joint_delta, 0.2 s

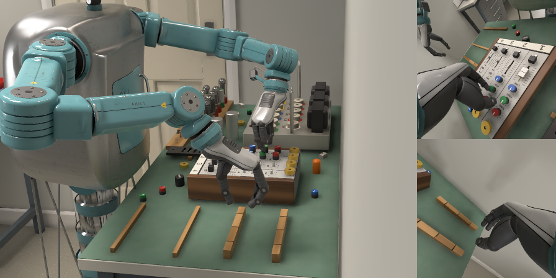R joints 87 75 -90 120 53 -59 56, 485 -331 133, -1 0 -100, 100 0 -1, 30, tips 15 24 124, 24 69 126, 6 69 125. L joints 81 20 -78 80 95 -75 -51, 486 36 107, 5 16 -99, 28 95 17, 12, tips 15 -28 124, 16 -65 125, 7 -44 74. Torso joints 307. Base. Camera 675 -1302 643, -23 90 -36, 97 23 -6

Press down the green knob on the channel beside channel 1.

R500499500498501500499500t500500500i500501500m500500500 L493497497493495505494501t500500500i500500500m500500500 B500500500
